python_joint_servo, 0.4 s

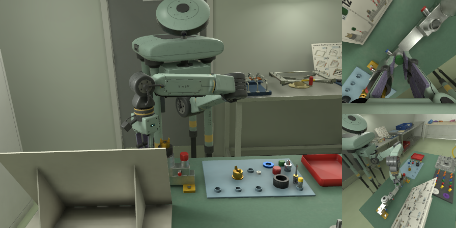R joints -16 114 79 95 65 98 -18, 622 -293 965, 0 0 -100, -91 -42 0, 20. Torso joints 578. Base. Camera 1548 -450 1425, -92 24 -32, 27 96 -5
arm.servo_j([-0.279, 1.984, 1.378, 1.665, 1.135, 1.705, -0.319])
arm.gripper.move(0.020)
torso.move(0.578)
base.move(0.000, 0.000, 0.000)

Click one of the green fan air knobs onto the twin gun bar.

arm.servo_j([-0.278, 1.988, 1.375, 1.657, 1.132, 1.712, -0.315])
arm.gripper.move(0.031)
